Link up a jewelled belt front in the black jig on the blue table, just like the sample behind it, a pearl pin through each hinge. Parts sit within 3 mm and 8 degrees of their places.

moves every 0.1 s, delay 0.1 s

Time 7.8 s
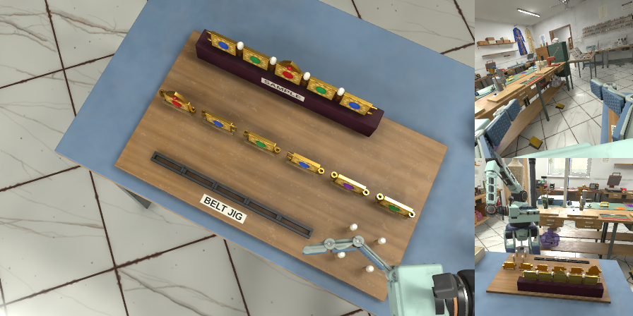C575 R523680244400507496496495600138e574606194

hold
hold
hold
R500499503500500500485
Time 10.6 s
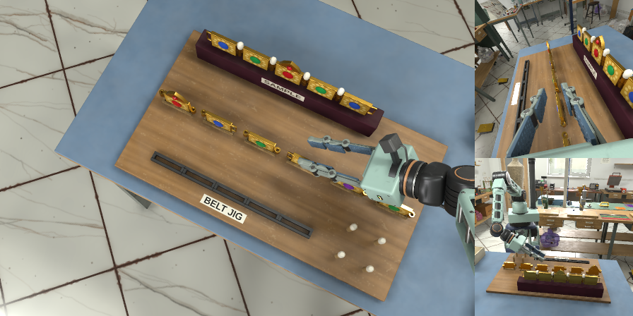C575 R536728311425554538546500589034e569632222

R504503498
R507507496500500500494
R510515495500501500500
R511522494500502500500
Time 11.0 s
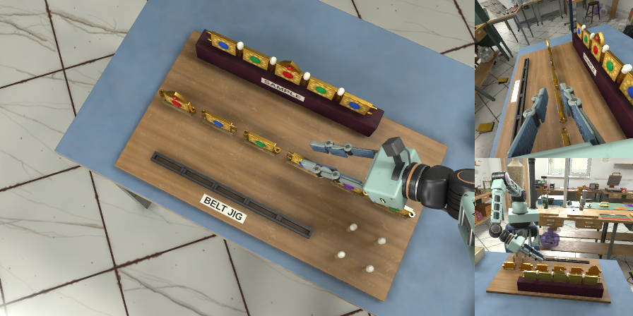C575 R539731310425554538546500589028e570632222

R508525496500502500497
R503525499
R500519501
R500513500
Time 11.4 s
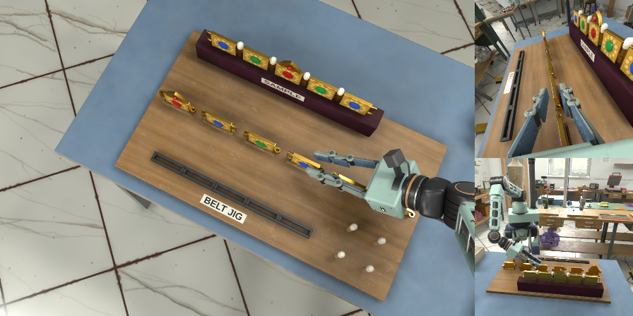C575 R541741309426554540547500588025e573639223

R500506500
hold
hold
R500499500500500500474
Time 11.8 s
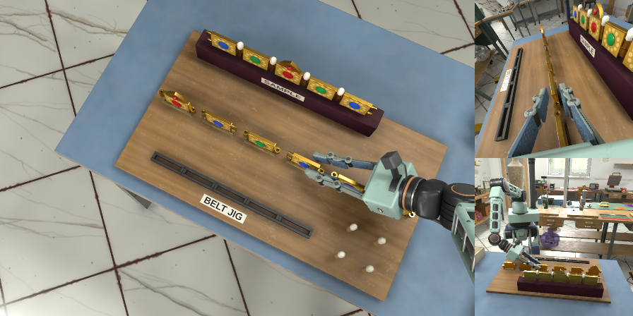C575 R541744309426554540548500588025e574641224

hold
hold
hold
hold
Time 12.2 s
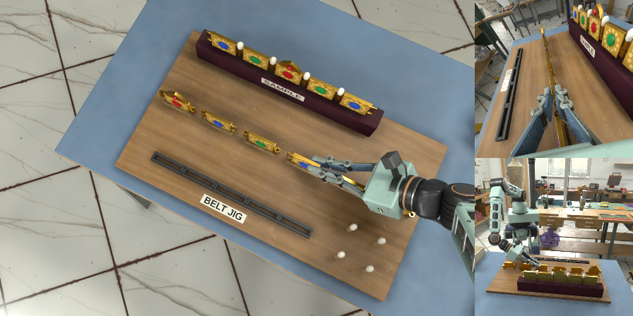C575 R541744309426554540548500588007e574641224

hold
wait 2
R500495499
R499490499
R493486497
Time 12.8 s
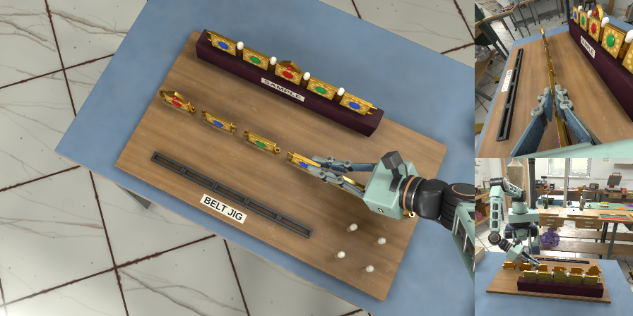C575 R541742308426554540548500588007e574641223

R483486494
R469488494
R458491495
R451493497
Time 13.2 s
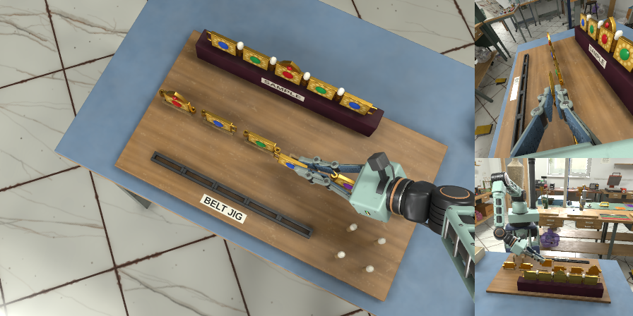C575 R531737306426554540548500588007e571633222

R449494499
R447495501
R447495502
R446496502
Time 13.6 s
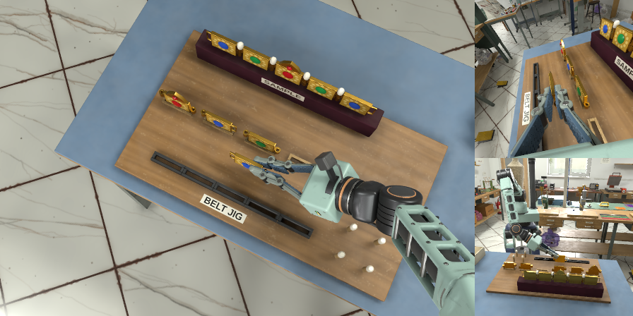C575 R508734307426554540548500588007e563628223

R448496503
R447497504
R449498505
R456500505
